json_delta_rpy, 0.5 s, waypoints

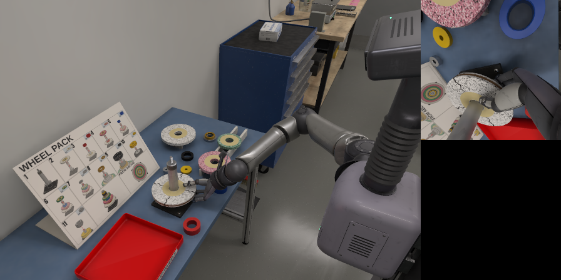R 566 -66 58, 94 33 -9, -8 -3 -100, 11, tips 13 29 105, 18 53 105, 3 52 106, -11 53 103. Base. Camera 140 557 806, 38 -71 -59, -88 -47 0

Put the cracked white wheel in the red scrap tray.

{"arm": {"position": {"x": -2.9, "y": -0.7, "z": 9.4}, "rotation": {"roll": 7.9, "pitch": -20.8, "yaw": -1.5}, "grip": 0.00, "thumb": {"thumb_x": 4.0, "thumb_y": 30.1, "thumb_z": -16.7}, "index": {"index_x": -1.1, "index_y": -19.1, "index_z": -8.4}, "middle": {"middle_x": 0.9, "middle_y": -13.5, "middle_z": -6.3}, "ring": {"ring_x": 0.9, "ring_y": -6.0, "ring_z": -2.5}}, "base": {"forward": 0.2, "left": 0.0, "turn_left": 0.0}}
